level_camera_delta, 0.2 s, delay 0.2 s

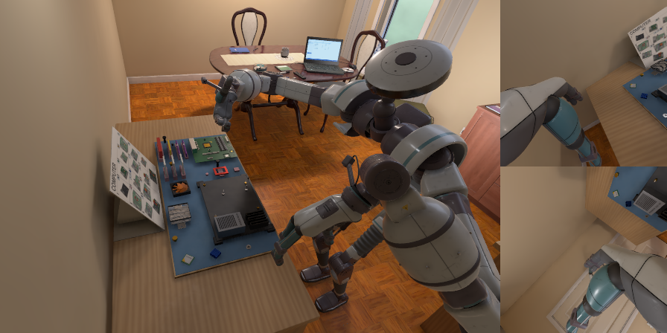R -43 414 838, 18 -64 -75, -8 75 -66, 119, tips 21 -14 152, 30 130 154, 6 130 155. L 180 565 406, 0 100 0, 94 0 33, 119, tips 22 14 152, 30 -130 154, 6 -130 154. Base. Camera 949, 5 63 78, 100 -9 0

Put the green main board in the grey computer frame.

R400509558476523421500t500500500i500500500m500500500 L500499500500500500500 B500500500
